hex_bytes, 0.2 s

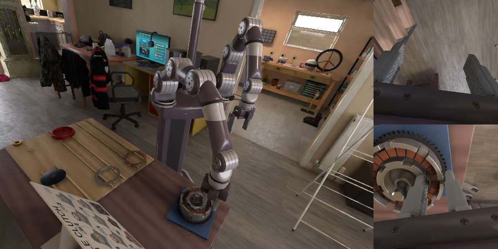R 175 578 405, 0 100 -1, 92 0 -39, 30. L 325 427 738, 0 100 0, 89 0 46, 94. Base. Camera 665, 8 51 86, 99 -15 0

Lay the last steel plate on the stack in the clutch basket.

80080579A8008008009D1800800800800800800000800800800
